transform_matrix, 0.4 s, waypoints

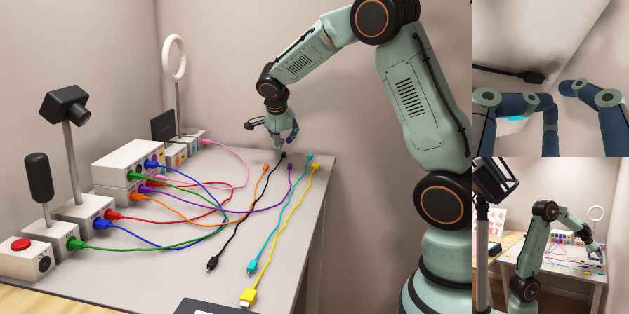R 403 -347 50, 0 -55 -84, 1 -84 55, 13, tips 0 -5 131, 16 10 147, -16 10 147. Base. Camera 149 843 446, 30 -89 -35, -95 -32 -2
matrix: 1.000 0.012 0.001 0.403 0.010 -0.837 -0.548 -0.347 -0.005 0.548 -0.837 0.050; gripper: 0.013; thumb: 0.000 -0.005 0.131; index: 0.016 0.010 0.147; middle: -0.016 0.010 0.147
base: 0.000 0.000 0.000

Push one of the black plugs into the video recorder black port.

matrix: 1.000 0.012 0.001 0.400 0.010 -0.837 -0.548 -0.338 -0.005 0.548 -0.837 0.032; gripper: 0.012; thumb: 0.000 -0.006 0.131; index: 0.017 0.010 0.147
